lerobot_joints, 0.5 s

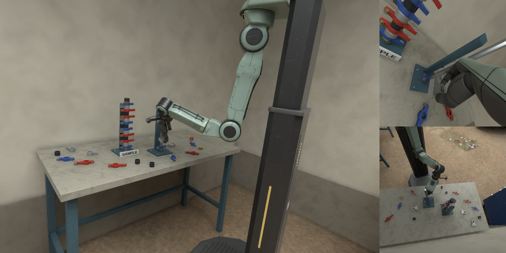R joints -21 1 108 -46 -94 45, 523 7 861, -8 -31 -95, 78 -61 13, 14, tips 20 34 148, 20 80 150, 8 54 75, -14 51 67. Torso joints 684. Base. Camera -265 945 1205, 54 -81 -21, -82 -57 9
{"j1.pos": -21.4, "j2.pos": 0.9, "j3.pos": 108.0, "j4.pos": -46.2, "j5.pos": -94.0, "j6.pos": 44.6, "grip.pos": 12, "thumb_x.pos": 19.6, "thumb_y.pos": 34.3, "thumb_z.pos": 148.3, "index_x.pos": 20.2, "index_y.pos": 80.1, "index_z.pos": 149.5, "middle_x.pos": 8.5, "middle_y.pos": 54.4, "middle_z.pos": 75.4, "ring_x.pos": -13.6, "ring_y.pos": 51.4, "ring_z.pos": 67.5, "t1.pos": 684.1, "forward.pos": 0.0, "left.pos": 0.0, "turn_left.pos": 0.0}

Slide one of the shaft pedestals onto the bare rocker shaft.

{"j1.pos": -27.2, "j2.pos": 17.6, "j3.pos": 79.8, "j4.pos": -43.9, "j5.pos": -102.7, "j6.pos": 62.4, "grip.pos": 0, "thumb_x.pos": 21.6, "thumb_y.pos": 61.8, "thumb_z.pos": 139.4, "index_x.pos": 24.2, "index_y.pos": 54.0, "index_z.pos": 140.6, "middle_x.pos": 8.5, "middle_y.pos": 53.6, "middle_z.pos": 76.0, "ring_x.pos": -13.6, "ring_y.pos": 50.6, "ring_z.pos": 68.0, "t1.pos": 684.2, "forward.pos": 0.0, "left.pos": 0.0, "turn_left.pos": 0.0}
